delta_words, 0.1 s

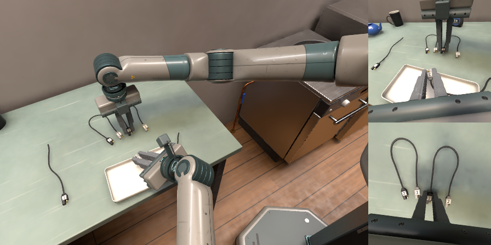R -211 637 505, 0 100 1, 87 0 49, 16. L -150 617 370, -64 57 51, 62 0 79, 16. Camera 658, -1 77 64, 100 2 0

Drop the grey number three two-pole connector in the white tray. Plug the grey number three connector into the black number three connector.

R up 3 tipaway 0 close 16 L left 6 up 24 away 15 cw 6 close 16
